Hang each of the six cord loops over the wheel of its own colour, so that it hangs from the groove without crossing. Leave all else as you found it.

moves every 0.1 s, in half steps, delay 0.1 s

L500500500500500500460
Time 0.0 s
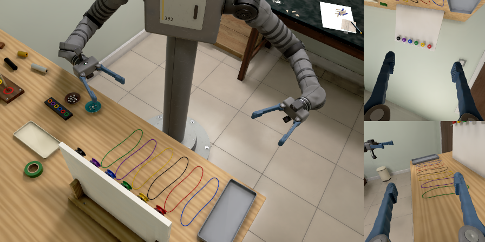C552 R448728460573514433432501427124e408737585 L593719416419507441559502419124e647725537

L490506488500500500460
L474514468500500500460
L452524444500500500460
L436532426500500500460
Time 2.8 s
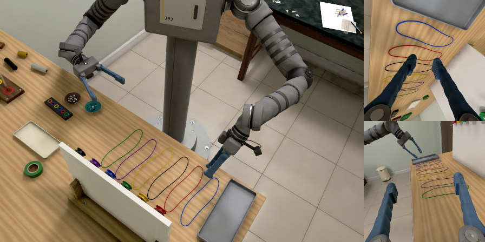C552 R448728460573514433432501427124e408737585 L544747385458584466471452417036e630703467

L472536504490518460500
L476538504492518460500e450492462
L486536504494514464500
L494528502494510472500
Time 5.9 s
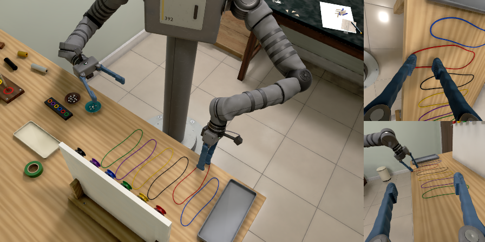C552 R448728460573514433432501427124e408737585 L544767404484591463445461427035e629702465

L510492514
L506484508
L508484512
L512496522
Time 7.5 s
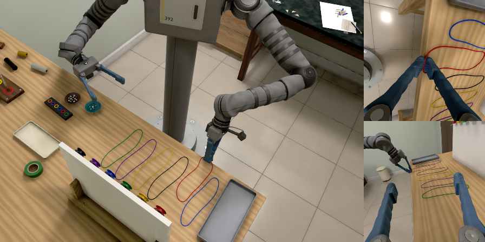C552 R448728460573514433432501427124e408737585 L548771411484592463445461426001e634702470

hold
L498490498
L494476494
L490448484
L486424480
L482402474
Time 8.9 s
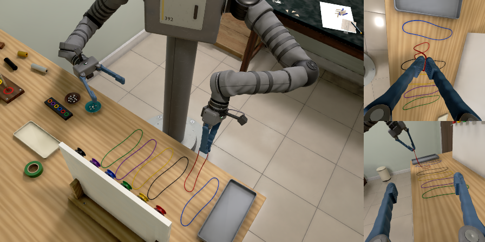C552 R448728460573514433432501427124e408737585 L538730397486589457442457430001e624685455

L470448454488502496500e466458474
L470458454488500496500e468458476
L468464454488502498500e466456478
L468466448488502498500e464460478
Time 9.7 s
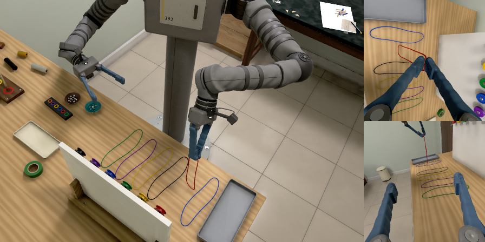C552 R448728460573514433432501427124e408737585 L527714378489583446439451438001e610671446

L458442406488502498500e428458478
L454444398488502498500e416472478
L454452392488502496500
L456460398488502496500e408474486
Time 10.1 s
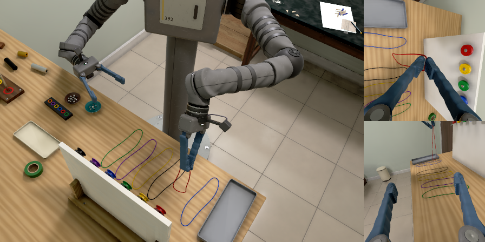C552 R448728460573514433432501427124e408737585 L520704362490580441437449441001e598664442

L462466406488502496500e414474490
L468470420486502498500
L472474434486502498500
L480482450486502496500
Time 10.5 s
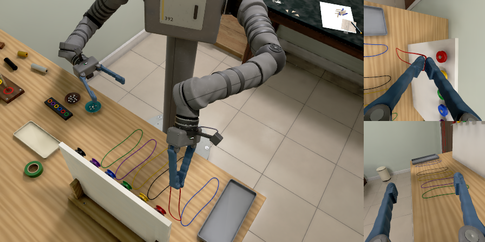C552 R448728460573514433432501427124e408737585 L512698345491576436435447446001e581659440

L484486462488502496500
hold
L496498490494500500500
L500500498
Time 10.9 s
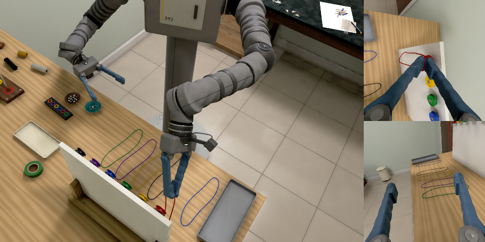C552 R448728460573514433432501427124e408737585 L509695338492572431433445450001e574659440

hold
hold
hold
hold
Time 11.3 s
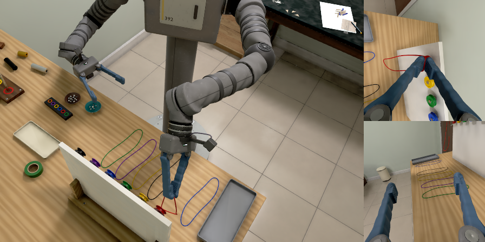C552 R448728460573514433432501427124e408737585 L509695337492571430434444450001e574659440

hold
hold
hold
hold
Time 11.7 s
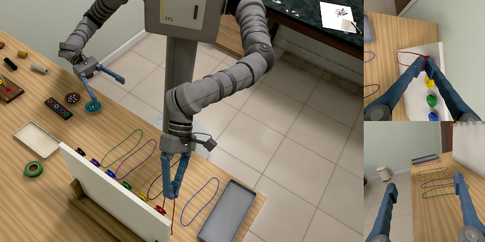C552 R448728460573514433432501427124e408737585 L509695337492571430434444450001e574659440

hold
hold
hold
hold
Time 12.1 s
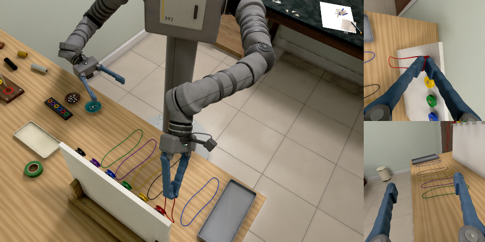C552 R448728460573514433432501427124e408737585 L509695337492571430434444450001e574659440

hold
hold
hold
hold
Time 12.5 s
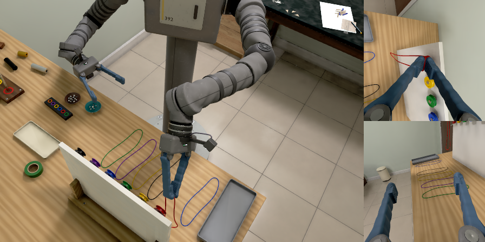C552 R448728460573514433432501427124e408737585 L509695337492571430434444450001e574659440

hold
hold
hold
hold
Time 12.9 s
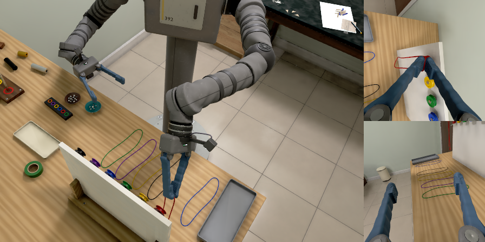C552 R448728460573514433432501427124e408737585 L509695337492571430434444450001e574659440

hold
hold
hold
hold
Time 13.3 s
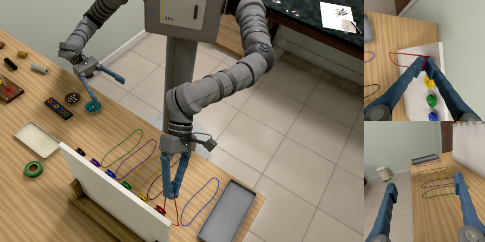C552 R448728460573514433432501427124e408737585 L509695337492571430434444450001e574659440

hold
hold
hold
hold
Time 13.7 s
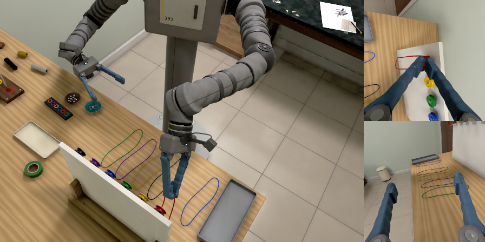C552 R448728460573514433432501427124e408737585 L509695337492571430434444450001e574659440

hold
hold
hold
hold
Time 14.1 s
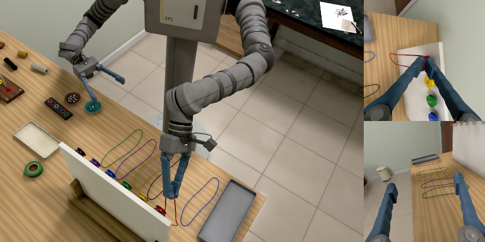C552 R448728460573514433432501427124e408737585 L509695337492571430434444450001e574659440

hold
hold
hold
hold
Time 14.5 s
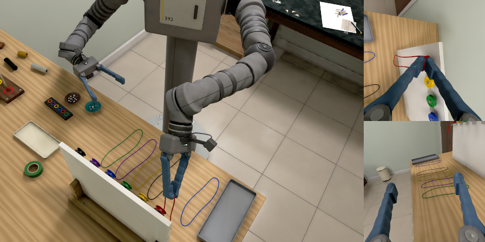C552 R448728460573514433432501427124e408737585 L509695337492571430434444450001e574659440

hold
hold
hold
hold
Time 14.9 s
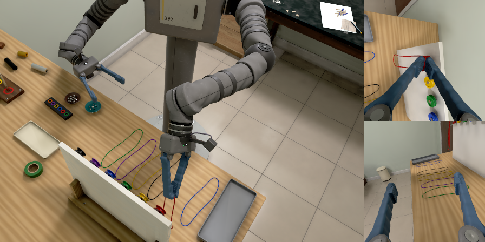C552 R448728460573514433432501427124e408737585 L509695337492571430434444450001e574659440

hold
hold
hold
hold
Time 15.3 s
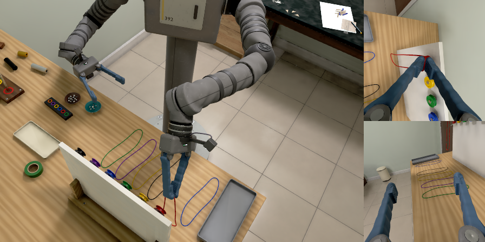C552 R448728460573514433432501427124e408737585 L509695337492571430434444450001e574659440

hold
hold
hold
hold
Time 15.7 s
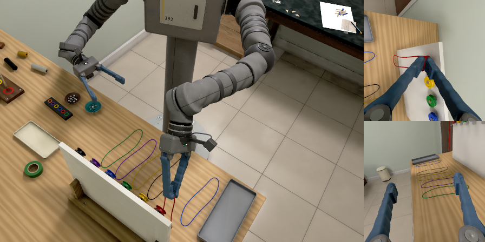C552 R448728460573514433432501427124e408737585 L509695337492571430434444450001e574659440

hold
hold
hold
hold
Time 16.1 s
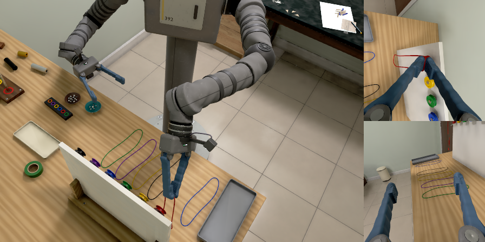C552 R448728460573514433432501427124e408737585 L509695337492571430434444450001e574659440

hold
hold
hold
hold
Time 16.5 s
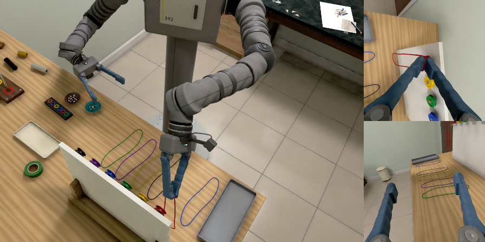C552 R448728460573514433432501427124e408737585 L509695337492571430434444450001e574659440

hold
hold
hold
hold
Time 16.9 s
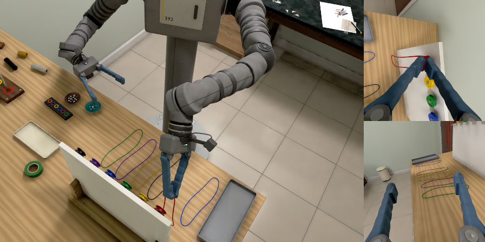C552 R448728460573514433432501427124e408737585 L509695337492571430434444450001e574659440

hold
hold
hold
hold
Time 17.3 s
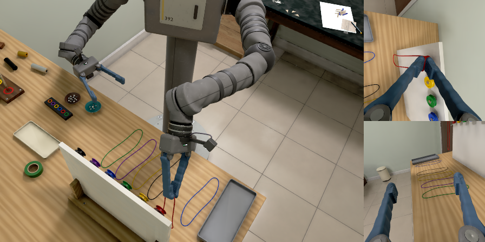C552 R448728460573514433432501427124e408737585 L509695337492571430434444450001e574659440

hold
hold
hold
hold
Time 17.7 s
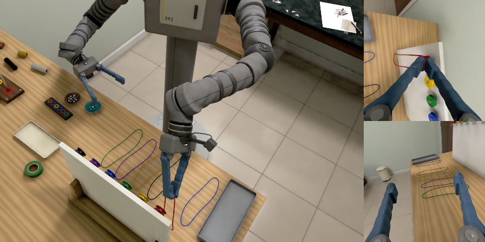C552 R448728460573514433432501427124e408737585 L509695337492571430434444450001e574659440

hold
hold
hold
hold
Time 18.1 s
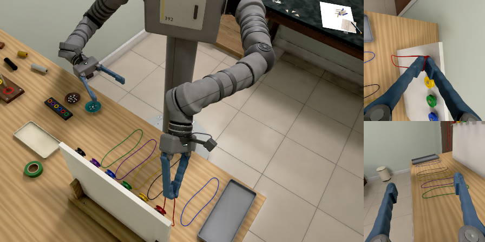C552 R448728460573514433432501427124e408737585 L509695337492571430434444450001e574659440

hold
hold
hold
hold
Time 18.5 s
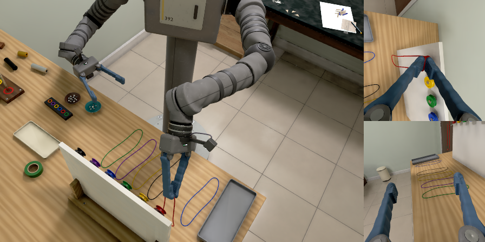C552 R448728460573514433432501427124e408737585 L509695337492571430434444450001e574659440

hold
hold
hold
hold
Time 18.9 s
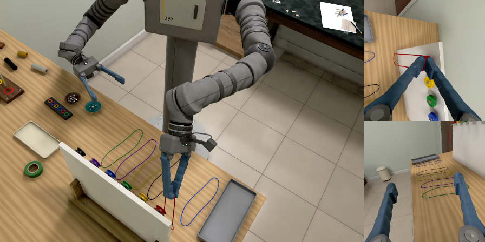C552 R448728460573514433432501427124e408737585 L509695337492571430434444450001e574659440

hold
hold
hold
hold
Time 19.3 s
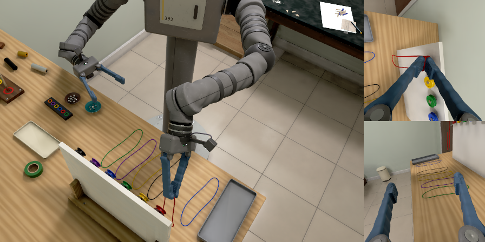C552 R448728460573514433432501427124e408737585 L509695337492571430434444450001e574659440

hold
hold
L496500492
L492500482
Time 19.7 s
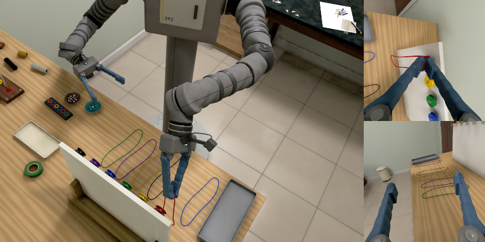C552 R448728460573514433432501427124e408737585 L509695337492571430434444450001e574659440

L488502476
L488502474
L488502474
L486502474
